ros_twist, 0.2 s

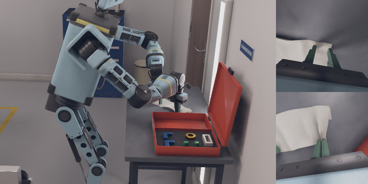R 520 -63 14, 11 9 -99, 69 -72 1, 3. L 411 63 20, 10 10 -99, -69 73 0, 36. Base. Camera 231 -2024 887, 3 93 -36, 100 -1 4

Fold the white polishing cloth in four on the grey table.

right_twist: {linear: {x: 0.000, y: 0.000, z: 0.000}, angular: {x: 0.00, y: 0.00, z: 0.00}}
right_gripper: {position: 0.002}
left_twist: {linear: {x: 0.005, y: -0.007, z: 0.001}, angular: {x: 0.00, y: 0.00, z: 0.00}}
left_gripper: {position: 0.036}
cmd_vel: {linear: {x: 0.000, y: 0.000}, angular: {z: 0.00}}
